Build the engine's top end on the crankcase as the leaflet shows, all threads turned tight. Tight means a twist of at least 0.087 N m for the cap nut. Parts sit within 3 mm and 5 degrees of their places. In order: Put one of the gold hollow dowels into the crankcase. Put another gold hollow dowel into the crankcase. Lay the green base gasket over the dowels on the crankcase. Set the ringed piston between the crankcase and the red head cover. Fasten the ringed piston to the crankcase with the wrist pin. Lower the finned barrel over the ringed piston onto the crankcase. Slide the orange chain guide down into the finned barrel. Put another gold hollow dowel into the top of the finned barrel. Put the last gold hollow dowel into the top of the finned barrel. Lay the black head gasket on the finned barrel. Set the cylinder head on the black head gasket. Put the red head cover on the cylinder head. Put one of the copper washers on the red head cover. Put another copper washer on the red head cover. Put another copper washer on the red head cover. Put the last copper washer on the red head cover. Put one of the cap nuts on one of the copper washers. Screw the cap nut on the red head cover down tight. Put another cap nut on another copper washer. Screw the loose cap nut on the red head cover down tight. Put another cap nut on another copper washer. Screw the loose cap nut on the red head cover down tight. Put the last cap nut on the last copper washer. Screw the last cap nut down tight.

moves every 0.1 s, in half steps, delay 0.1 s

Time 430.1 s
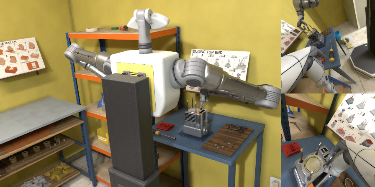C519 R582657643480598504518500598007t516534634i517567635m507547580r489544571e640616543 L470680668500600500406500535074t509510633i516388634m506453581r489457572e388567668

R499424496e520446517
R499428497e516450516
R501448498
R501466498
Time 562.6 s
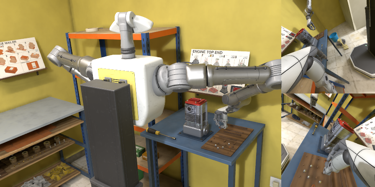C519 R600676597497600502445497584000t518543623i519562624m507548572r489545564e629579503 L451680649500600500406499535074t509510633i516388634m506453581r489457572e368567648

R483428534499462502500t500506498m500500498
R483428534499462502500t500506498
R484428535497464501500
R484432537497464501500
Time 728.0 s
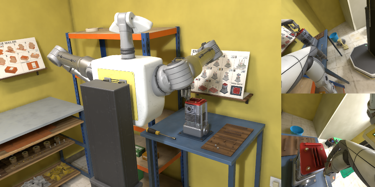C519 R559648641501600500500500400000t518541623i519560624m507549568r489546561e586570594 L450680649500600500406500535074t509510633i516388634m506453581r489457572e368566648

R503502499500514500500i500501500
hold
R501500498502486501500t500498500i500502500
R499498496502460501500t500498500i500502500
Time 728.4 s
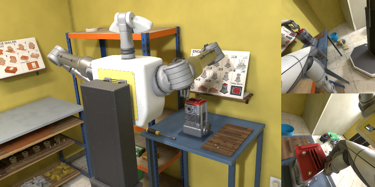C519 R559649641500600499492499400000t518540623i519561624m507548569r489546561e586570594 L450680649500600500406500535074t509510633i516388634m506453581r489457572e368566648

R499498496500434500500t499494500i499506500m500500501r500499502
R499498496500414500500t499495500m500499505r500498505e467464519
R499496496501402498500t499497500i499503500m499500507r500499506
R500494494501400498500m499500507r500499506
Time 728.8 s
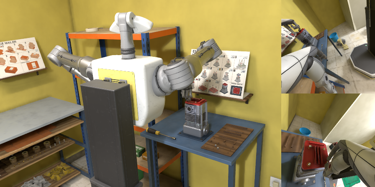C519 R559649641500600500545500411006t517535623i518567624m507547572r489545564e582562596 L450680649500600500406500535074t509510633i516388634m506453581r489457572e368566648

R500496494500400500500m500500506r500499506
R502496494500400500500m500500502
R501496496501402498500t500500499m500500502
R501496496501400498500m500500502r500500501
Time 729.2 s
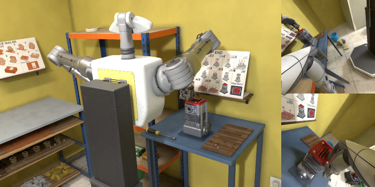C519 R559649640500600500595500468006t517535623i518567624m507547578r489544571e583552593 L450680649500600500406500535074t509510633i516388634m506453581r489457572e368566648

R501498496500402500500e522456471
R501498496502402501500
R501498496502402501500
R502498494500402500500
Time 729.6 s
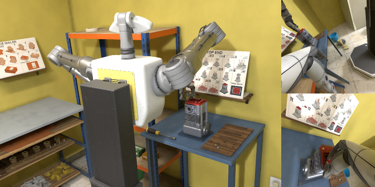C519 R560649640500600500591500542006t517535622i518567624m507546580r489544571e589543585 L450680649500600500406500535074t509510633i516388634m506453581r489457572e368566648

R503500497499400502500e552478443
R503500497501402503500i500499499
R501498496501412503500t501503501i501496500
R501498496501428503500t501504500i501495500e527486463
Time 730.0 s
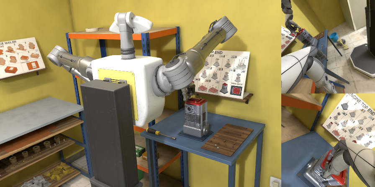C519 R560649640501600500537500593005t517535622i518566624m507547580r489544571e599538573 L451680649500600500406500535074t509510633i516388634m506453581r489457572e368566648

R503498499501454503500t501504500
R502498501501482503500t501505500
Rt501505500i500500499
R501498496t501505500
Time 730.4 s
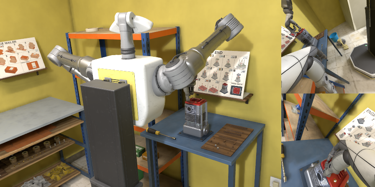C519 R560649640501600500509500600000t518540622i519562624m507547580r489544571e601537571 L450680649500600500406500535074t509510633i516388634m506453581r489457572e368566648

Rt500501499i500498499
Rt501507497i501491497m500500498r500500498
R501500498t502515493i503484492m500500496r500500497
Rt502521490i504480488r500500497
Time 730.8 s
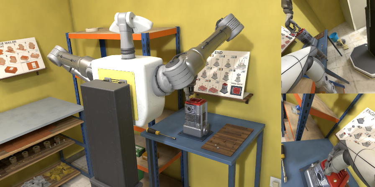C519 R560649640500600500510500600000t518541622i519561623m507547579r489544570e601537570 L450680649500600500406500535074t509510633i516388634m506453581r489457572e368566648

Rt502522489m500500496r500500497
R497502495500522500500t503522489i502480488m500500497r500500497
R499502496500558500500t503522489m500500497r500500497
R499502497500580500500t503522489m500500497r500500497e471524545
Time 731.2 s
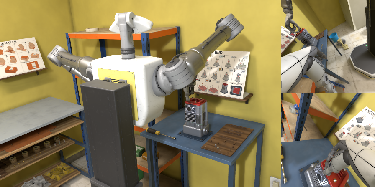C519 R560649640500600500522500597000t518541622i519561623m507547574r489544566e600539573 L450680649500600500406500535074t509510633i516388634m506453581r489457572e368566648

R499502497500586500500t503522489m500500497r500501497
R499502497500586500500t503522489m500500497r500501497
R499502497500586500500t503523489m500500497r500501497e453522554
R499502497500586500500t503523489m500501497r500501498
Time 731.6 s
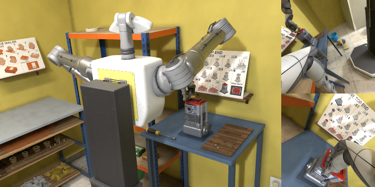C519 R560649640500600500576500564000t518541622i519561624m507547571r489545562e592543583 L450680649500600500406500535074t509510633i516388634m506453581r489457572e368566648

R499502497500586500500t503523489
R501502498500586500500t503522489m500501499r499502499
R501502498500586500500t503522489m500501499
R501502498501586498500t503522489
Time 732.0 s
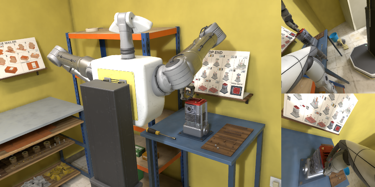C519 R559649640500600500600500505000t518541623i519561624m507548568r489546561e585550591 L450680649500600500406500535074t509510633i516388634m506453581r489457572e368566648

R501502498501586498500t503522489
R501502498500586500500t503523489
R501502498500586500500t503523488
R500502500500586500500t503523489
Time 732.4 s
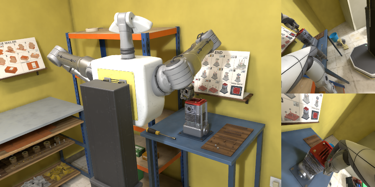C519 R559648640500600500583500444000t518541623i519560623m507549567r488547560e582559595 L450680649500600500406500535074t509510633i516388634m506453581r489457572e368566648

R502504501502586501500t503523488
R502504501502586501500t503522488
R502504501500586500500t503523488
R502504501500586500500t503523488e515534492
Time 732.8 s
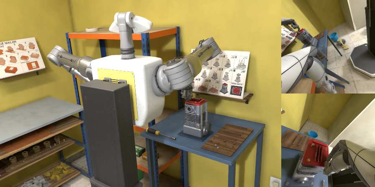C519 R559648640500600499532499405000t518541623i519560623m507549567r488547560e584568595 L450680649500600500406500535074t509510633i516388634m506453581r489457572e368566648

R504504499502588501500t503523488
R506504500502588501500t503523488
R507504498500586500500t503522488
R507504498500578500500t503522488
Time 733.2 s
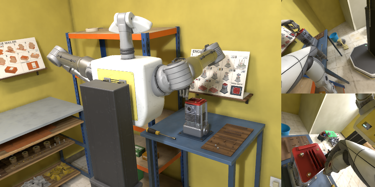C519 R559648641500600499468500405000t518541623i519559622m507549567r488547560e591574591 L450680649500600500406500535074t509510633i516388634m506453581r489457572e368566648

R508504496502564501500t503522489
R508504496502556501500t503522489
R508504496499554502500t503522489
R506504496499554502500t503522489
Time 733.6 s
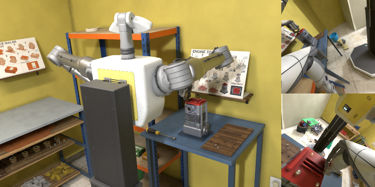C519 R559648641501600500428500430000t518541623i519559623m507549567r488547560e599576584 L450680649500600500406500535074t509510633i516388634m506453581r489457572e368566648

R506504494500554500500t503522489
R506504494502554501500t503522488
R506504494502554501500t503523488
R504506493499554502500t502521490i504481488
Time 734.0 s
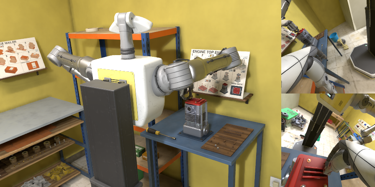C519 R559648641501600500407500464000t518542622i519559623m507549567r488547560e607576575 L450680649500600500406500535074t509510633i516388634m506453581r489457572e368566648

R504506493499554502500t502521490
R505506491500554500500t502521490
R503506490502552501500t502521490
R503506490501552503500t502521490
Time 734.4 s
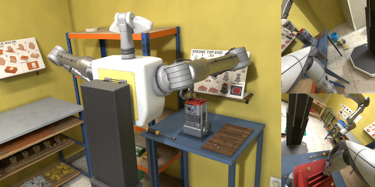C519 R560648642501600499400501503000t518542622i520559623m507549567r488547560e614574566 L450680649500600500406500535074t509510633i516388634m506453581r489457572e368566648

R503506490499554502500t502521490
R502506492499540502500t502521490
R501506492502518501500t502521489
Rt502521489
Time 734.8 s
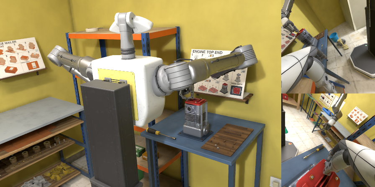C519 R560648641500600500406500534000t518542623i520559623m507549567r488547560e617571561 L450680649500600500406500535074t509510633i516388634m506453581r489457572e368566648

Rt502521489i504481487
Rt502521490
Rt502521490
Rt502521490
Rt502521490
Rt502521490
Rt502521490
Rt502520490i504481488
R501504492t501510496i502491495
R501500492t500499500i500499500
R501498492i500501500
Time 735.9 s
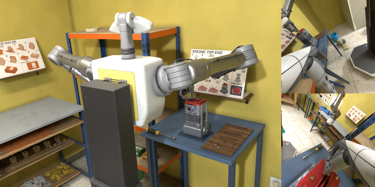C519 R560648641500600500406500535000t518542623i520559623m507549567r488547560e617571560 L450680649500600500406500535074t509510633i516388634m506453581r489457572e368566648

hold
R501490496t500498500i500502500
R502480501t500498500
R504474508t499495500i499505500m500499505r500498504
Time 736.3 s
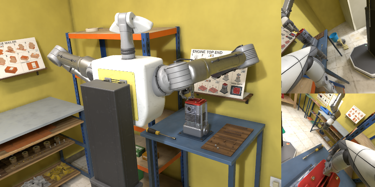C519 R560646641500600500406500535000t518540623i519561623m507549567r488547560e617570560 L451680649500600500406500535074t509510633i516388634m506453581r489457572e368566648

R505474510m500499506r501497507
R504480508m500500508r501497507
R503488505i500501501m499500507r500499506
R502492501m499500506r500500504
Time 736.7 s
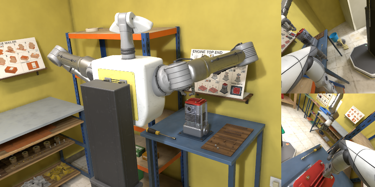C519 R561642643500600500406500535004t517536623i519565623m507548576r489544568e617568561 L450680649500600500406500535074t509510633i516388634m506453581r489457572e368566648

Rm500499504r500500503
Rm500500502
hold
Rm500500501r500500501
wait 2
R500502494500496500500
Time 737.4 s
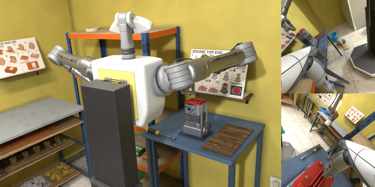C519 R561642644500600500406500535004t517536623i519566624m507547580r489544571e617568561 L450680649500600500406500535074t509510633i516388634m506453581r489457572e368566648

R497508491500492500500
R495516488500488500500
R495520484500484500500
R496514486500482500500
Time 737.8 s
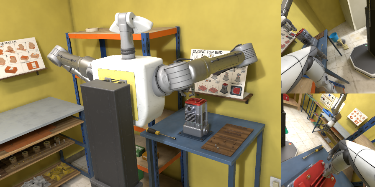C519 R560645641500600500404500527004t517536623i519565624m507547580r489544572e616571562 L450680649500600500406500535074t509510633i516388634m506453581r489457572e368566648

R499506491500480500500
R500502494500482500500
R499502496500486500500
R499504497498490499500
